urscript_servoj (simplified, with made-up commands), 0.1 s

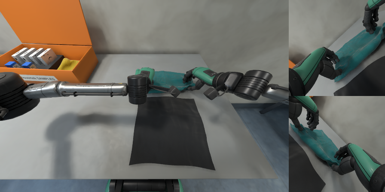R joints 74 85 -71 133 41 -36 49, 517 -210 29, 30 13 -94, 88 36 33, 25, tips 15 27 125, 21 67 126, 4 67 126, -13 68 122, -27 69 110. L joints 90 31 -89 123 19 -84 83, 522 -22 28, 34 -4 -94, -93 17 -34, 26, tips 15 -26 124, 21 -67 125, 4 -67 125, -13 -67 122, -28 -69 109. Torso joints 142. Base. Head 0 38. Camera 198 0 368, 60 0 -80, 0 -100 0
right: servoj([1.2923, 1.4814, -1.2479, 2.3254, 0.7076, -0.6276, 0.8486])
right: rq_move(189)
right: set_thumb([0.015, 0.027, 0.125])
right: set_index([0.021, 0.067, 0.126])
right: set_middle([0.004, 0.067, 0.126])
right: set_ring([-0.013, 0.068, 0.122])
right: set_little([-0.027, 0.069, 0.110])
left: servoj([1.5696, 0.5419, -1.5526, 2.1421, 0.3284, -1.4697, 1.4520])
left: rq_move(187)
left: set_thumb([0.015, -0.026, 0.124])
left: set_index([0.021, -0.067, 0.125])
left: set_middle([0.004, -0.067, 0.125])
left: set_ring([-0.013, -0.067, 0.122])
left: set_little([-0.028, -0.069, 0.109])
set_torso([0.142])
set_base([0.000, 0.000, 0.0000])
set_head([-0.0007, 0.6649])

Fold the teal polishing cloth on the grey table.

right: servoj([1.2938, 1.4817, -1.2467, 2.3257, 0.7114, -0.6287, 0.8464])
right: set_index([0.021, 0.066, 0.126])
right: set_ring([-0.013, 0.067, 0.122])
left: servoj([1.5725, 0.5418, -1.5486, 2.1450, 0.3337, -1.4735, 1.4499])
left: rq_move(186)
left: set_little([-0.028, -0.070, 0.109])
set_base([0.000, 0.000, 0.0001])
set_head([0.0012, 0.6654])
